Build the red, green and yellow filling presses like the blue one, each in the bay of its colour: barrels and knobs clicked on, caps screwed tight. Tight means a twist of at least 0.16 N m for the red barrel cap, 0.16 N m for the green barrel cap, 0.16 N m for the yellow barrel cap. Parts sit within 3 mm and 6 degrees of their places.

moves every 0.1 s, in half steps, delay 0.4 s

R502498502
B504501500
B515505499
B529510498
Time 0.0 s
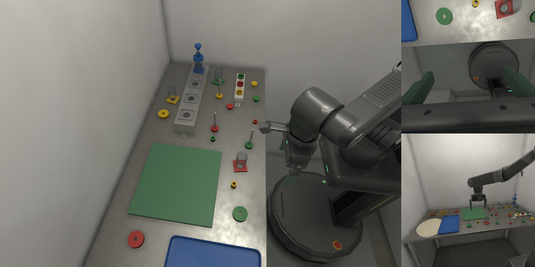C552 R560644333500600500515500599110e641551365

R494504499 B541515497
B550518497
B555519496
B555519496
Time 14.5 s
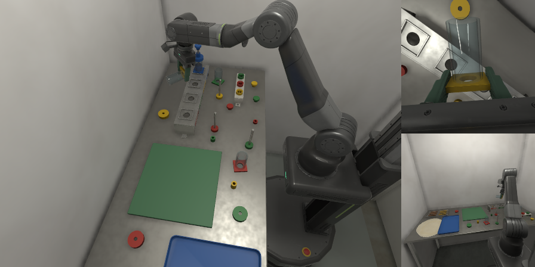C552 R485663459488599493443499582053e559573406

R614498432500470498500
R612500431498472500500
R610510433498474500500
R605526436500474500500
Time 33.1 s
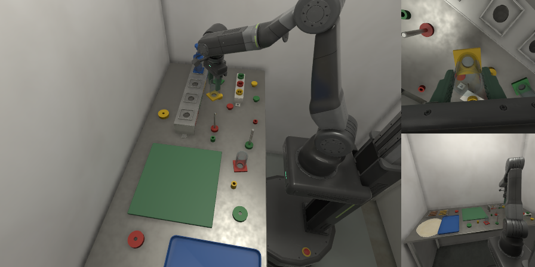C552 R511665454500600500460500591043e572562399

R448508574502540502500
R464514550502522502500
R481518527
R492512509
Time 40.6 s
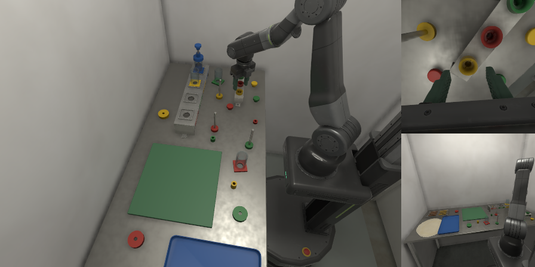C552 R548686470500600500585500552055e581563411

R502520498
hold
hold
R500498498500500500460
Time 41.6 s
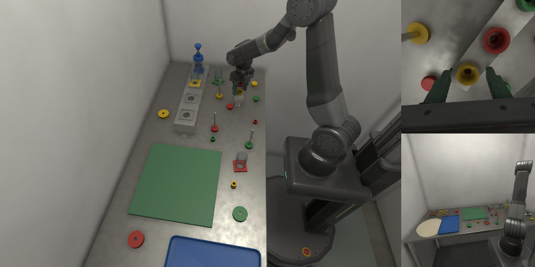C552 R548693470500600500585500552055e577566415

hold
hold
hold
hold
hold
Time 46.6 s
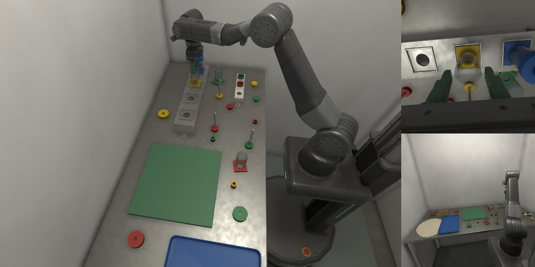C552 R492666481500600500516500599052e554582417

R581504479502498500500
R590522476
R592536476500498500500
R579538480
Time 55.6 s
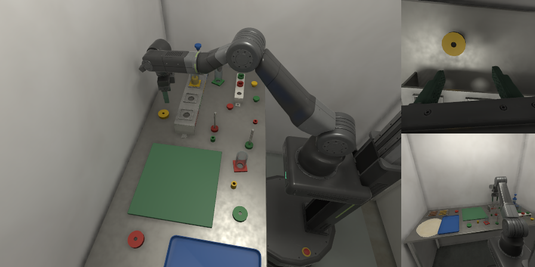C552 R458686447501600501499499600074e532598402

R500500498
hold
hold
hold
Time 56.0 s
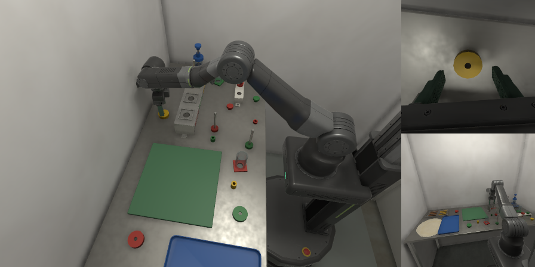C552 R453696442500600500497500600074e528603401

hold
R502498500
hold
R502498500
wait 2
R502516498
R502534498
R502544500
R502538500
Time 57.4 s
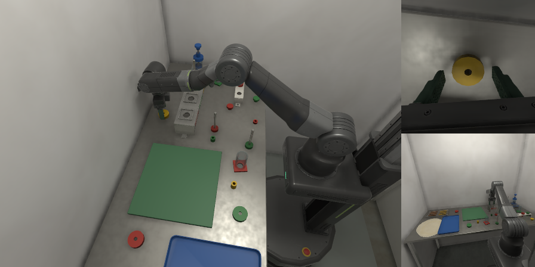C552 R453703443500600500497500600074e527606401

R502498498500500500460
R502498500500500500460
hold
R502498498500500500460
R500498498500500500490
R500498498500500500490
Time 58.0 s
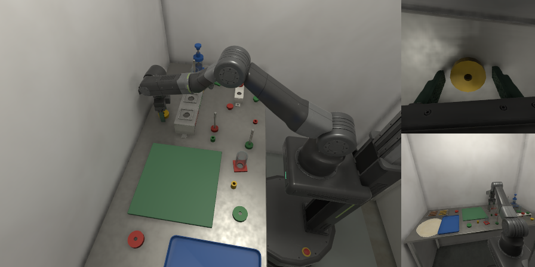C552 R453705443500600500497500600074e526607401

R502498498500500500490
R502498498
hold
hold
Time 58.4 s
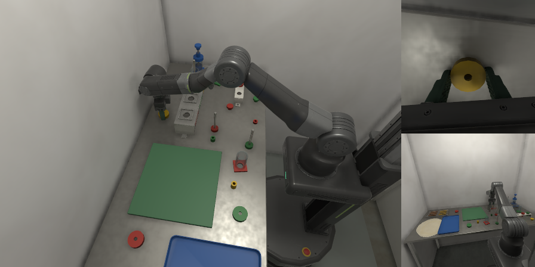C552 R453705443500600500497500600052e526607401

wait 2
R502480498
R504460501
R512432510502498500500
R525410521500490500500
R539398534500466500500
R547400543500440500500
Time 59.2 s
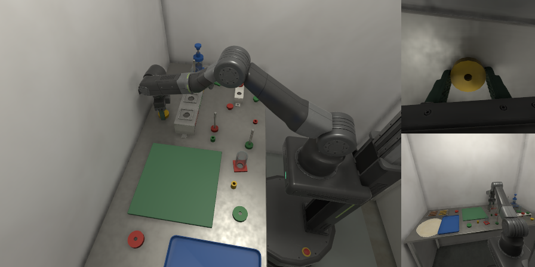C552 R453702443500600500497500600052e527605401

R547410543500428500500
R542420538500424500500
R538428536500422498500
R537432533500420498500
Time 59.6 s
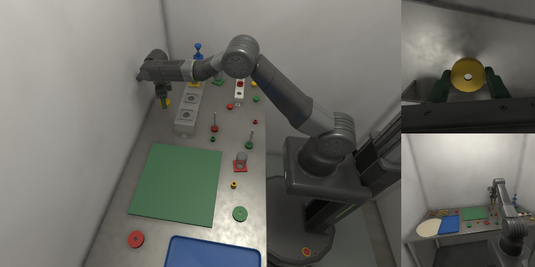C552 R459683449500600500479500598052e536593403

R535436531500420500500
R535438529500422500500
R535438531500422500500
R535442531500422500500
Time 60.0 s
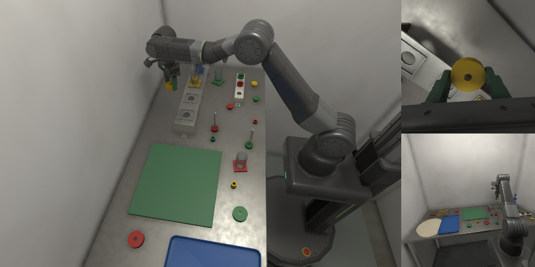C552 R467666457500600500429500571052e543586406

R537450531500422500500
R537458531500424500500
R535470531500428500500
R533480529500434500500
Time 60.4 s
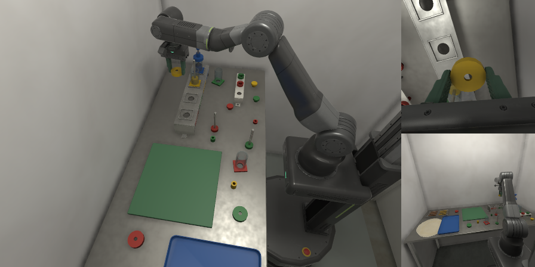C552 R475653464500600500402500519052e548582408

R530490526500446500500
R528498524502456500500
R532506526502462500500
R537512531500466500500
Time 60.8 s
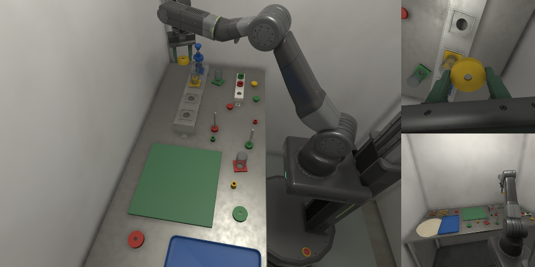C552 R482646472500600499406500465052e552580411

R530522524500478500500
R518528513
R507518503
hold
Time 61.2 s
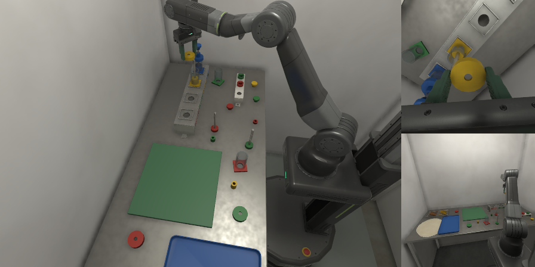C552 R489646478500600500423500436052e555579414

hold
hold
hold
hold
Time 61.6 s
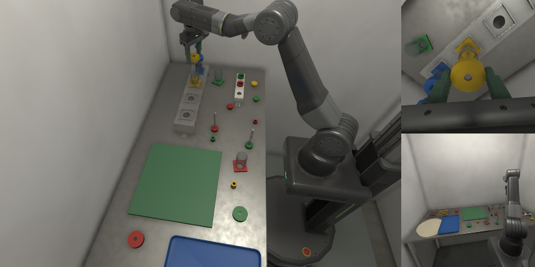C552 R492651481500600500427500431052e556579415

R501498496
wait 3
R503504496
R502510498
R502512498
R502514498
R502516498
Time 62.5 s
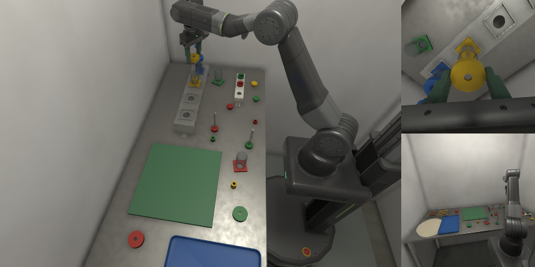C552 R492651481500600500427500432052e556579415

R502518498
R503526496
R501534496
R501538496
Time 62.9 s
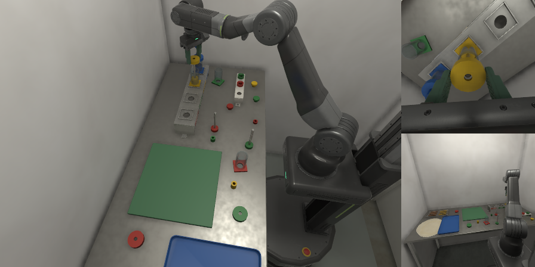C552 R492655481500600500427500432052e556579415

R500538498
R503530496
R503522496
hold
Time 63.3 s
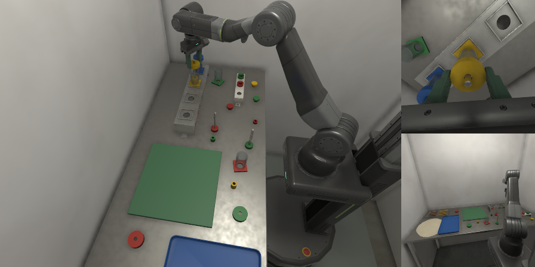C552 R492662481500600500427500432052e555581416

R502502498
hold
hold
R502502498500530500505
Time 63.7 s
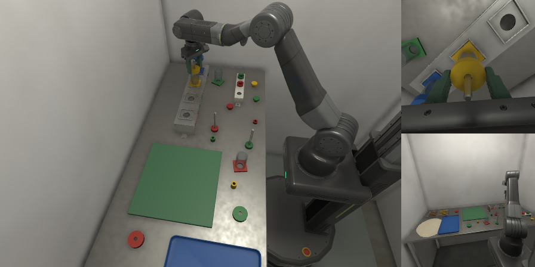C552 R492667481500600500427500432052e554582417

R502502498500562500500
R502502498500586500500
R502500498500602500500
R502500498500610500500
R502500498500612500500
R502500498500612500500
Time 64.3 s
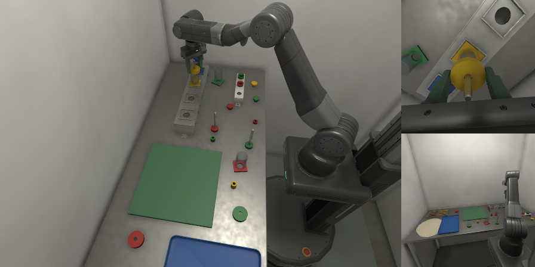C552 R492667481500600500410500456053e554582417

R502500498500610500500
R503500496500610500500
R503500496500610500500
R502500498500610500500
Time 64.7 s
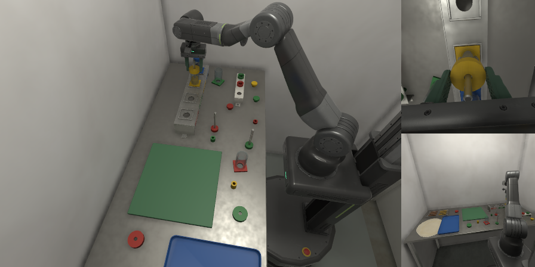C552 R492667481500600500406500535053e554582417

R502500498500610500500
R502500498500610500500
R503498496500610500500
R503498496500610500500
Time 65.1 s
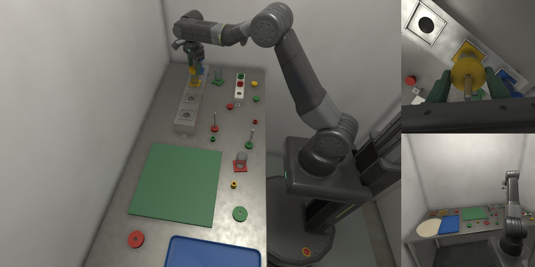C552 R492667481500600500462500593053e554582417

R503498496500610500500
R502498498500610500500
R502498498500610500500
R502498498500610500500
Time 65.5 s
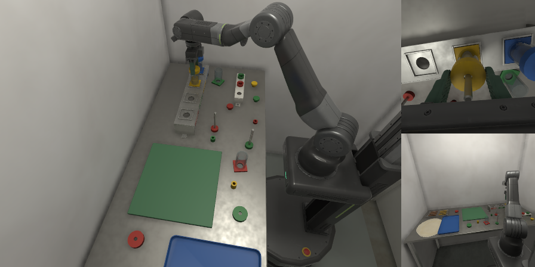C552 R492667481500600500542500591053e554582417

R503498496500610500500
R501498496500610500500
R501498496500610500500
R502498498500610500500
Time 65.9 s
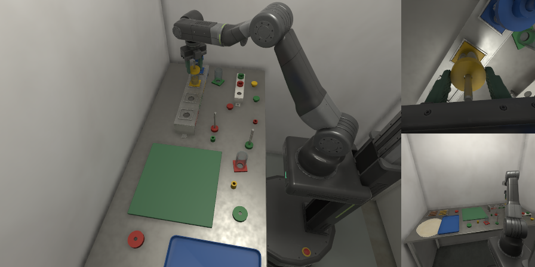C552 R492667481500600500595500531053e554582417

R502496498500610500500
R502496498500610500500
R502496498500610500500
R502496498500610500500
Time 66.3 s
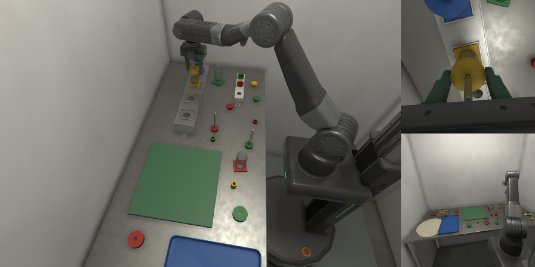C552 R492667481500600500587500451053e554582417

R502496498500606500500
R503496496500594500500
R503496496500574500510
R503496496500542500500
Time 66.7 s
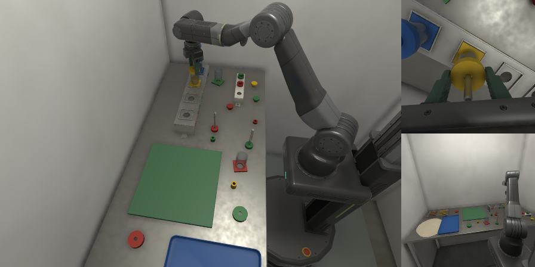C552 R492668481500600500523500403053e554582417

R503496496500516500500
hold
hold
hold
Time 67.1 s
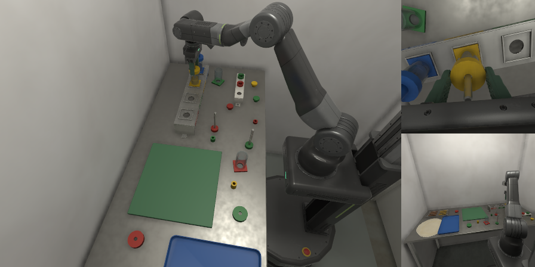C552 R492668481500600500462500408053e554582417

R500500498500494500500
R500498498500470500500
R502498498500440500500
R502498498500414500500
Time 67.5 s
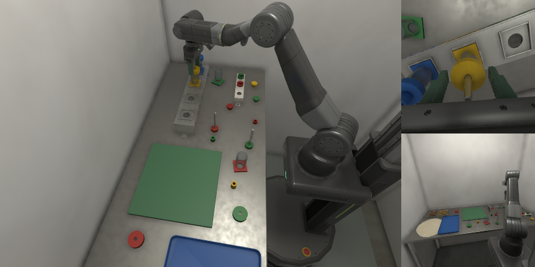C552 R492667481500600500459500409063e554582417

R503498496500398500500
R501498496500392500500
R500498498500392500500
R502498498500390500500
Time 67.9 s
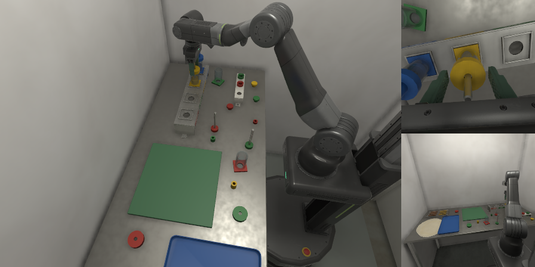C552 R492667481500600500489500401063e554582417

R502498498500390500500
R502498498500390500500
R502498498500390500500
R503498496500390500500
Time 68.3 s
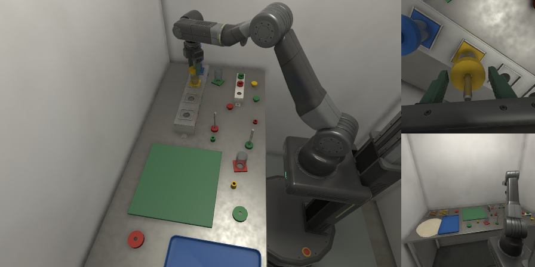C552 R492667481500600500564500423063e554582417

R501498496500390500500
R500498498500390500500
R500498498500392500500
R502498498500392500500
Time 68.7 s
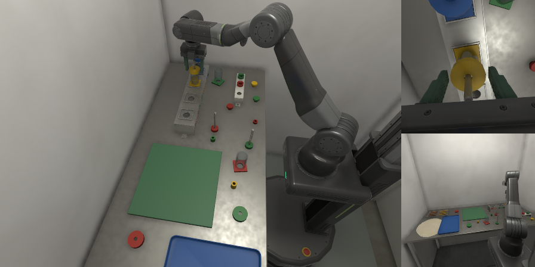C552 R492667481500600500600500495063e554582417

R503498496500390500500
R502498498500390500500
R500498498502390500500
R500498498502390500500
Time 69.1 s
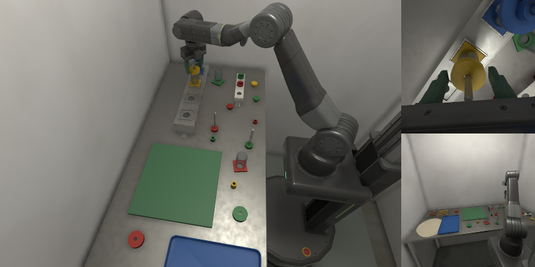C552 R492668481500600500565500576063e554582417

R503496496500390500500
R502496498500390500500
R502498498500390500500
R501498496500390500500
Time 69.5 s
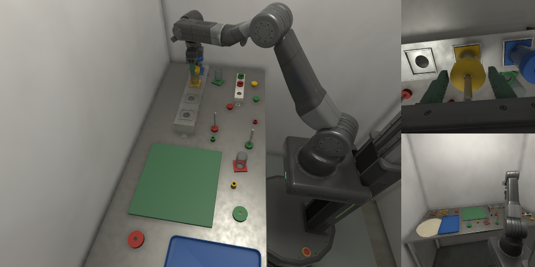C552 R492668481500600500498500600063e554582417

R501498496500390500500
R502498498500390500500
R502498498500390500500
R502498498500392500500
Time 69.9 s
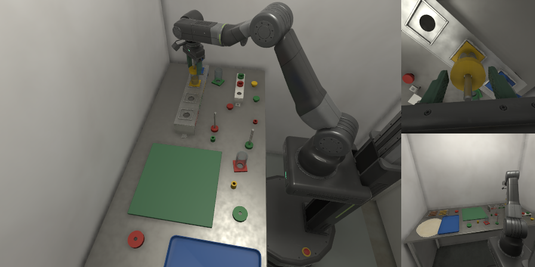C552 R492667481500600500425500566063e554582417

R501498496500394500495
R500498498500406500500
R502498498500426502500
R502498498500458502495
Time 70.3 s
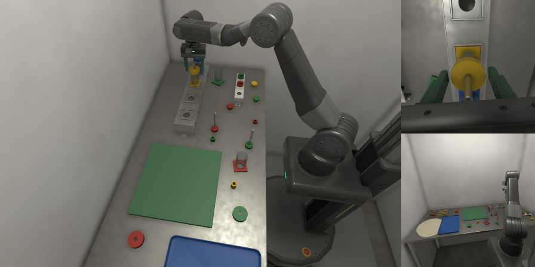C552 R492667481500600500401500490063e554582417

R503498496500484500500
R503498496500498500495
hold
hold
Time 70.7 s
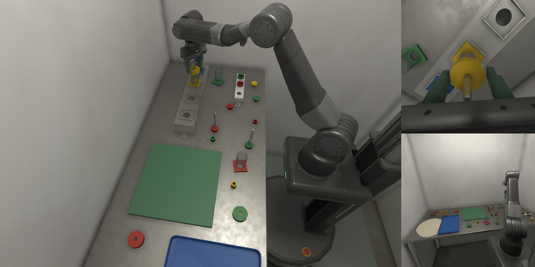C552 R492667481500600499425499434054e554582417

hold
R502498498500530500500
R502498498500562500500
R502498498500586500500
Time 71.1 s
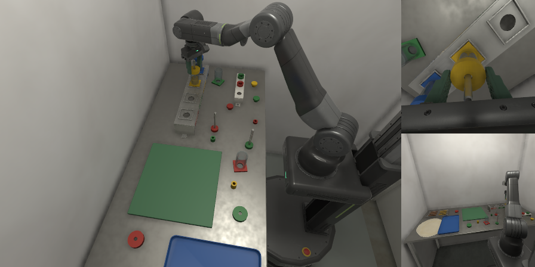C552 R492667481500600499427499431053e554582417

R502498498500602500500
R503498496500608500500
R503498496500610498500
R503498496500610498500
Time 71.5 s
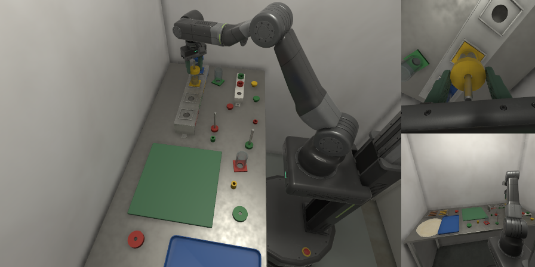C552 R492668481500600499406499465053e554582417

R503498496500610500500
R502498498500610500500
R502498498500610498500
R502498498500610500500
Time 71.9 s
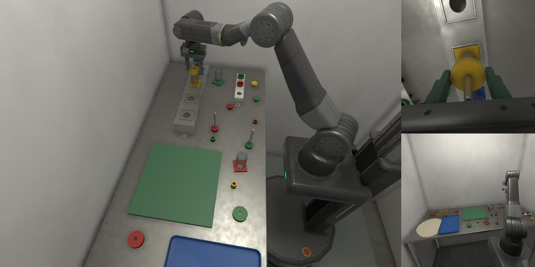C552 R492668481499600500416499553053e554582417

R503498496500610500500
R503498496500610500500
R501498496500610500500
R503498496500610500500
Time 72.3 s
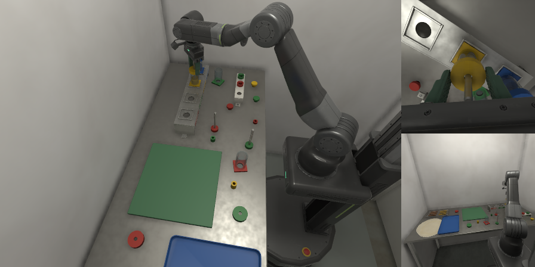C552 R492668481500600501472499596053e554582417

R502498498500610500500
R502498498500610500500
R502498498500610500500
R503498496500610500500
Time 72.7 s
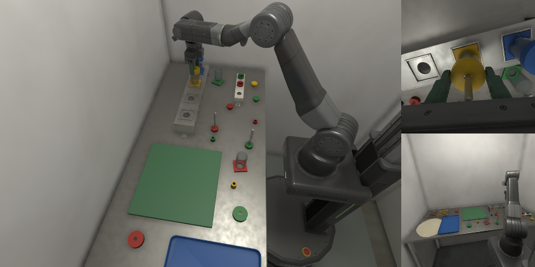C552 R492668481500600501560500580053e554582417

R503498496500610500500
R503498496500610500500
R503498496500610500500
R503498496500610500500
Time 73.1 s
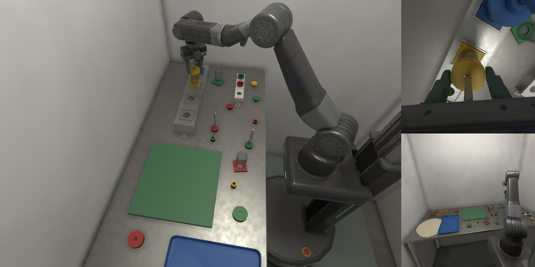C552 R492668481500600500598500520053e554582417

R503498496500610500500
R503498496500610500500
R503498496500610500500
R503498496500610500500
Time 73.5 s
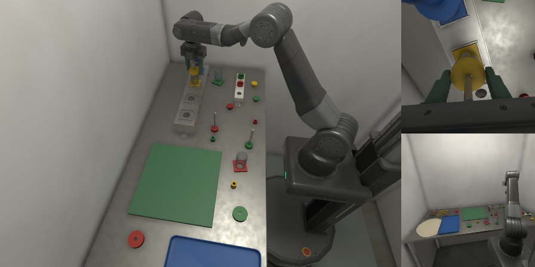C552 R492668481500600500575500434053e554582417

R503498496500606500500
R503498496500594500500
R503498496500574500510
R503498496500542500500
